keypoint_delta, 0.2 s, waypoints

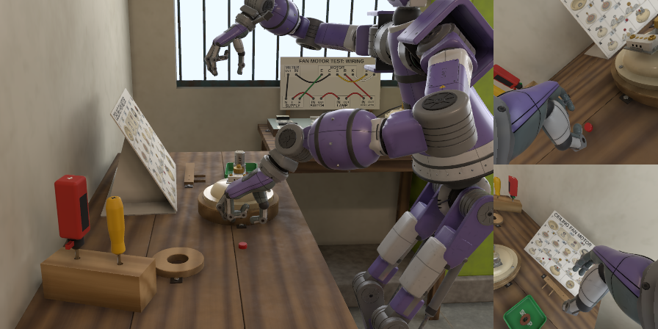R -56 176 1540, 0 100 0, -95 0 -32, 62, tips 15 8 124, 24 85 125, 6 85 125, -10 40 66. L -5 453 1036, -3 100 0, 100 3 -7, 17, tips 17 -24 106, 17 -70 107, 6 -43 74, -10 -40 66. Base. Camera 509, 0 29 96, 100 -1 0

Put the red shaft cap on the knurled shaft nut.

R500500500504500501495500498t500499500i500499500r500500500 L500534500495499500504499500t500500500i500500500m500500500r500500500 B500500500
